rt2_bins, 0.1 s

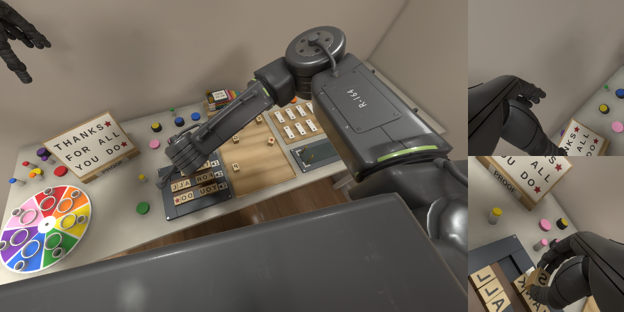R 386 94 86, -3 -2 -100, 88 48 -4, 22, tips 13 22 104, 20 56 105, 5 57 105, -8 35 47, -18 35 43. L 482 260 393, 0 0 -100, -100 0 0, 81, tips 13 10 103, 18 -89 104, 3 -90 105, -11 -90 102, -24 -88 86. Base. Head -13 61. Camera 117 -13 585, 47 -10 -88, -22 -98 0

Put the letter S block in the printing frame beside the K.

0 128 133 124 129 127 114 234 128 128 128 128 128 128 128 128 128 128 128 128 128 128 128 128 128 128 128 128 128 0 128 128 128 128 128 128 128 128 128 128 128 128 128 128 128 128 128 128 128 128
